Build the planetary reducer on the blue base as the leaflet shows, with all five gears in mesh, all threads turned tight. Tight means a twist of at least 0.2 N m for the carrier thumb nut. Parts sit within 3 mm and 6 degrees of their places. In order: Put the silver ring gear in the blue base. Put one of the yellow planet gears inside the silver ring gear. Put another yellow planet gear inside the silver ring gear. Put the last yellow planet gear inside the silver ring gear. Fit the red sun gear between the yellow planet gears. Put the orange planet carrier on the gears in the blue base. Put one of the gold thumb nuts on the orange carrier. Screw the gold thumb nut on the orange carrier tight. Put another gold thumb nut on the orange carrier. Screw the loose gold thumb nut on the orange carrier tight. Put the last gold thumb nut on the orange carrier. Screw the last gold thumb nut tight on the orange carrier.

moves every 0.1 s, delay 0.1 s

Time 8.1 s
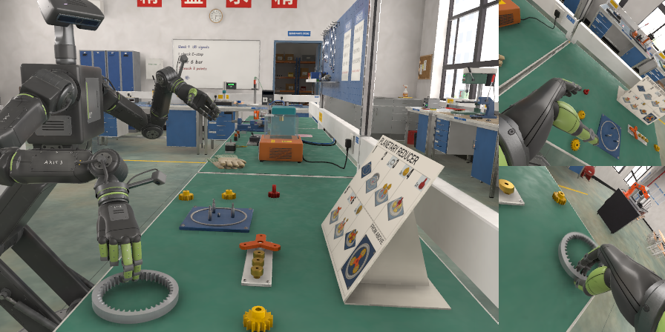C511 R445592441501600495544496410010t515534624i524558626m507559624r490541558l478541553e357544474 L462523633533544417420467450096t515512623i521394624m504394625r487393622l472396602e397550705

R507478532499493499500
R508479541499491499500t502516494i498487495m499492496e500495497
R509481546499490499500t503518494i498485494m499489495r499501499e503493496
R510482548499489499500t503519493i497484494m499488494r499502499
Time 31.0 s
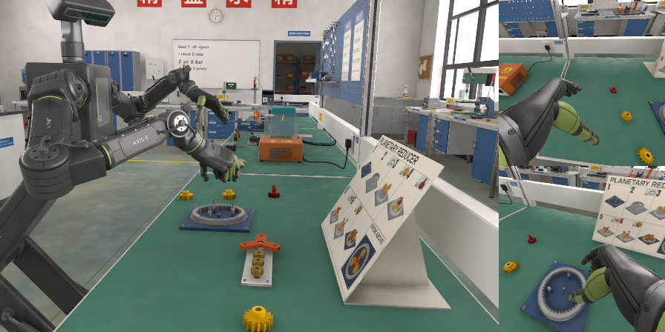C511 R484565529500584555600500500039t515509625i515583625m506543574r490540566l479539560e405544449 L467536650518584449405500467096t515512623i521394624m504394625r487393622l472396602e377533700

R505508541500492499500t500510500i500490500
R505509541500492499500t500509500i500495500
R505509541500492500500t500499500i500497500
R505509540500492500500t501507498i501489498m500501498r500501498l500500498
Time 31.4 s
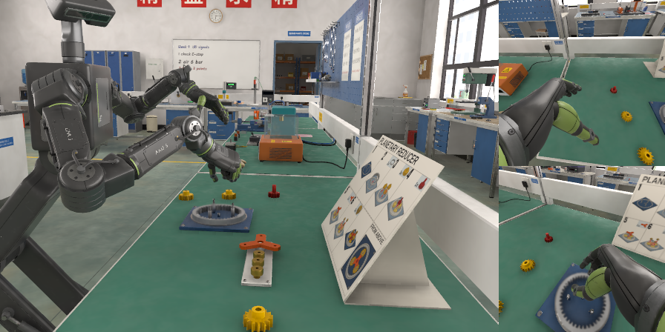C511 R486569547493584553599500512023t515520625i515573625m506543574r490540566l479539560e417554461 L467536650518584449405500467096t515512623i521394624m504394625r487393622l472396602e377533700

R505509540500492500500t500503499i500496499m500501500r500501500l500500499
R505509540500492500500t501512498i501490498m500500498r500500498l500500498 L499498499
R505509540500492499500t500499501i499505501m500500501r500500501l500500501
R505509539500492499500m500500501
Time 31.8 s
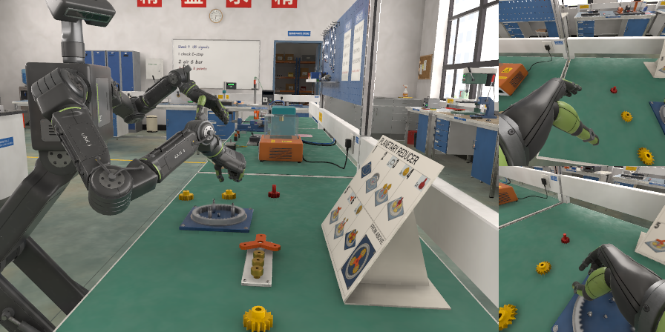C511 R488573565486584552597501525012t515527623i516565624m506543573r490540565l479539558e426560475 L468535650518584449405500467096t515512623i521394624m504394625r487393622l472396602e377533700

R505509539500492500500
R505507537500493499500
R504507534500493499500
R503506529500494500500
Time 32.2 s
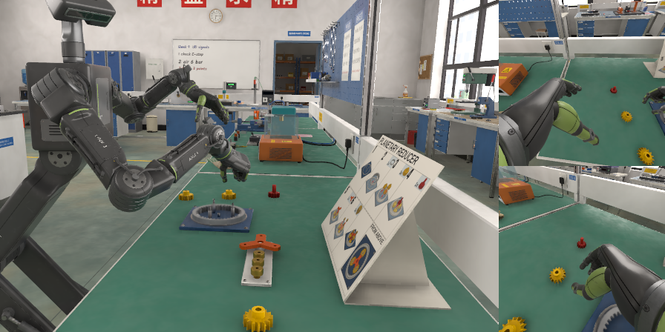C511 R490577582481585549593500536020t515523624i515571625m506544574r490541566l479539560e433562488 L467536650518584448405500467096t515512623i521394624m504394625r487393622l472396602e377533700

R503504524500495500500
R502502519500497499500
R501500514500498499500
R501500509500498500500
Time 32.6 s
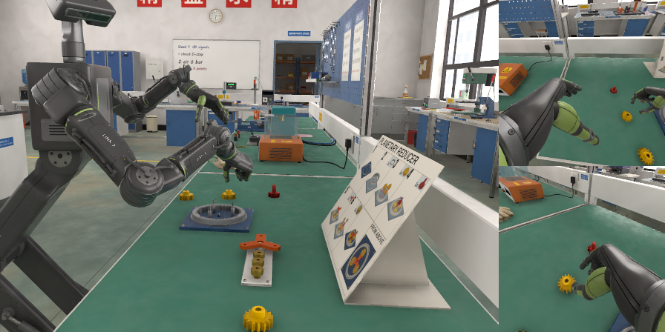C511 R491579592478585548590500543020t515523624i515571625m506544574r490541566l479539560e438562498 L467536650518584448405500467096t515512623i521394624m504394625r487393622l472396602e377533700

R500500504
R499500500
R499500499
R500500499
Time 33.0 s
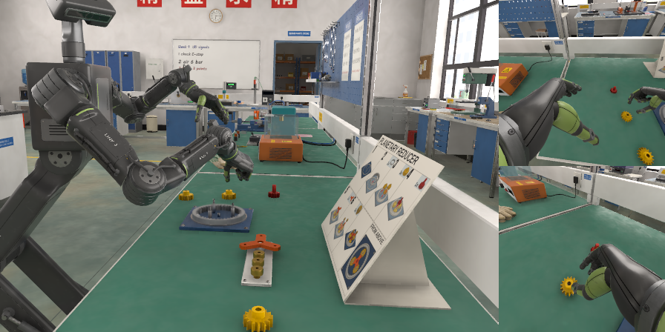C511 R491580594477585547590500544020t515522624i515571625m506544574r490541566l479539560e438562500 L467535650518584448405500467096t515512623i521394624m504394625r487393622l472396602e377533700

R500501499
hold
hold
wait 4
R499499497
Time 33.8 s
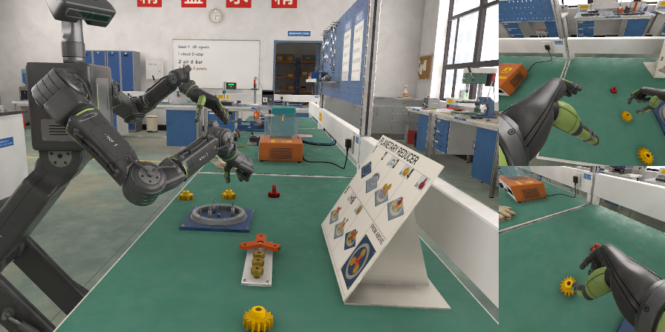C511 R492580594477585547590500544020t515522624i515571625m506544574r490541566l479539560e438562500 L467536650518584448405500467096t515512623i521394624m504394625r487393622l472396602e377533700

hold
hold
hold
R497502500
R494506501
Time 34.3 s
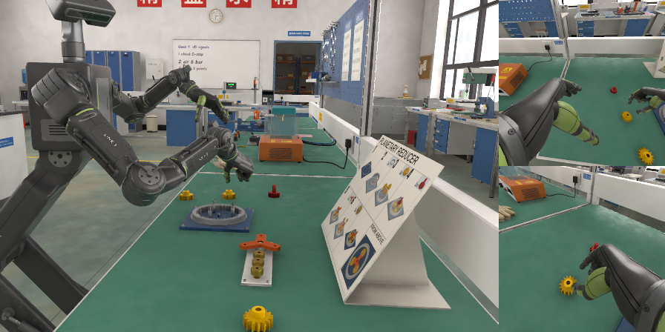C511 R492581594477585547590500544020t515522624i515571625m506544574r490541566l479539560e438562500 L467535650518584448405500467096t515512623i521394624m504394625r487393622l472396602e377533700

R491512502
R490516504
R491516506
R494514506501500500500 L499499499
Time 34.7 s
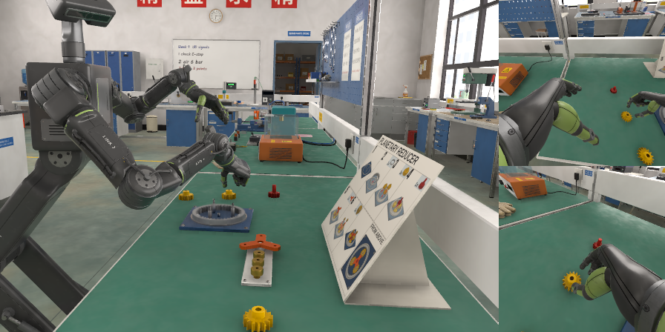C511 R489586595477585547590500544020t515522624i515571625m506544574r490541566l479539560e436565500 L467535650518584448405500467096t515512623i521394624m504394625r487393622l472396602e377533700

R496510505
R497507503
hold
R499500500
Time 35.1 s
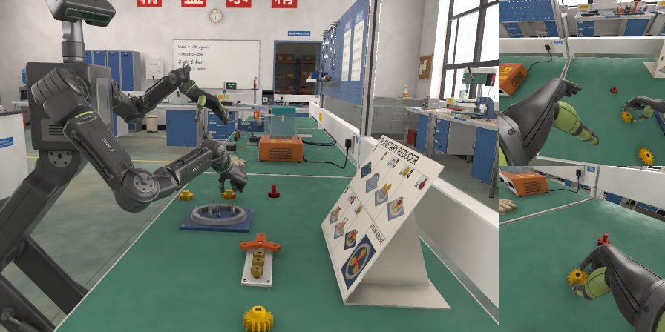C511 R487591597476585548590500544020t515522624i515571625m506544574r490541566l479539560e433567501 L467536650518584448405500467096t515512623i521394624m504394625r487393622l472396602e377533700

Rt500506500i500495500
hold
Rt500506500i500495500
Rt500505500i500495500
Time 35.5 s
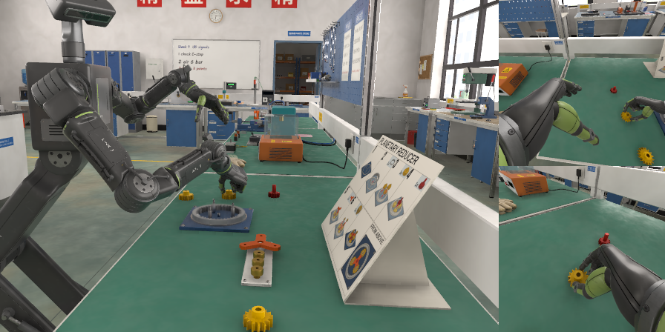C511 R487591598477585548590500544014t515526625i515568625m506544574r490541566l479539560e433567502 L467536650518584448405500467096t515512623i521394624m504394625r487393622l472396602e377533700

Rt500504500i500495500
Rt499504500i500495500
Rt500503499i500496499
Rt501509497i502491497m500500498r500500498l500500498
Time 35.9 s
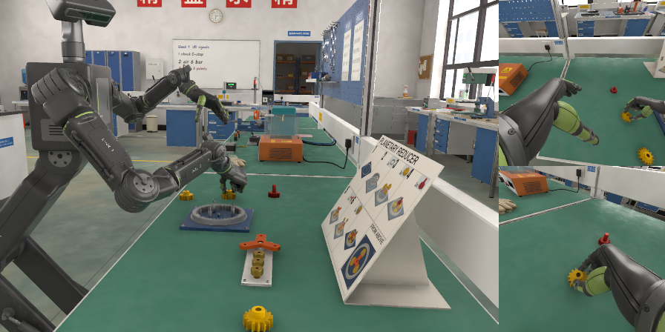C511 R487591598477585548590500544008t515530625i515564626m506544574r490541566l479539560e433567502 L467536650518584448405500467096t515512623i521394624m504394625r487393622l472396602e377533700

Rt502515495i503485495m500500497r500500497
Rt502517494i503484494m500500497l501500497
Rt502517494i502484494m500500497r500500497
Rm500500497r500500497l501501497
